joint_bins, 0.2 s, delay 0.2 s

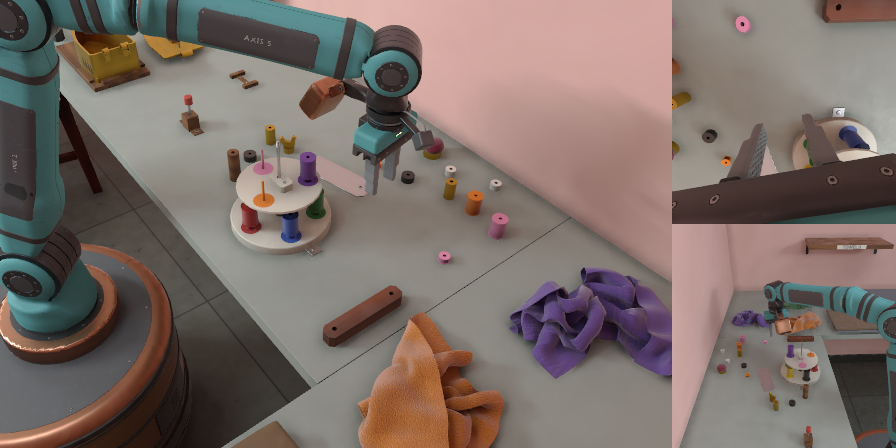R joints 42 11 89 0 80 -146, 585 -469 139, -1 0 -100, -97 -25 0, 42. Base. Camera 28 -1089 817, 44 58 -69, 81 -58 3

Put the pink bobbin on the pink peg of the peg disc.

131 142 118 128 124 125 97 128 128 128
